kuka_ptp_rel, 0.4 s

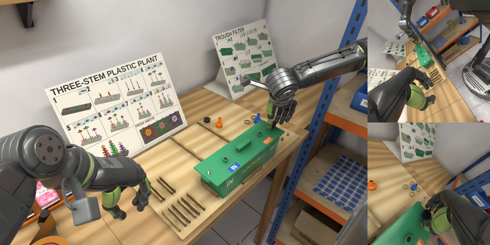R joints 103 64 -119 121 58 -97 133, 411 -370 116, 0 -1 -100, 29 -96 1, 31, tips 15 24 124, 21 69 126, 4 70 125, -12 65 122, -28 66 109. L joints 86 64 -81 114 116 -68 -44, 388 183 201, -1 0 -100, -1 100 0, 20, tips 15 -30 124, 24 -64 126, 6 -65 126, -10 -40 66, -21 -39 60. Torso joints 459. Base. Camera 110 300 614, 59 -54 -60, -67 -74 0

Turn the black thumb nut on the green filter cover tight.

R: PTP_REL {A1 1.82, A2 18.79, A3 -0.79, A4 6.03, A5 -11.26, A6 29.25, A7 -50.21}
R: GRIP(34.0)
R: SET_thumb({thumb_x -0.2, thumb_y 2.4, thumb_z 0.0})
R: SET_index({index_x 0.1, index_y -1.8, index_z 0.7})
R: SET_middle({middle_x 0.0, middle_y -1.1, middle_z 0.0})
R: SET_ring({ring_x 0.0, ring_y 0.2, ring_z 0.0})
R: SET_little({little_x 1.0, little_y 0.5, little_z 0.0})
L: PTP_REL {A1 -0.06, A2 -0.13, A3 -0.01, A4 -0.28, A5 0.04, A6 -0.05, A7 -0.15}
L: GRIP(19.5)
